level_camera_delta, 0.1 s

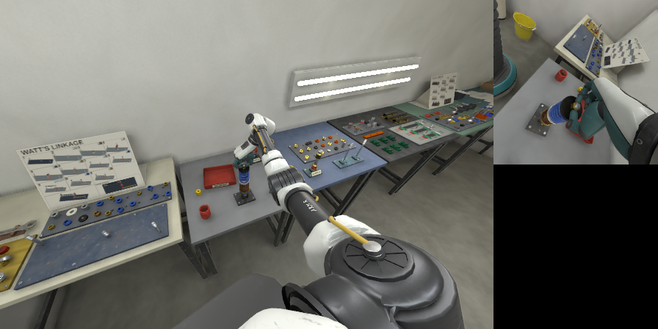R -16 560 578, 0 100 1, -94 0 -35, 8, tips 18 31 107, 18 62 108, 6 45 62, -10 43 56, -22 41 51. Base. Head -32 43. Camera 807, 0 68 73, 100 0 0

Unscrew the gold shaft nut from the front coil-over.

R500502500499526500509t499493500i499506500m500499505r500499503l500499502 B500500500 E501500
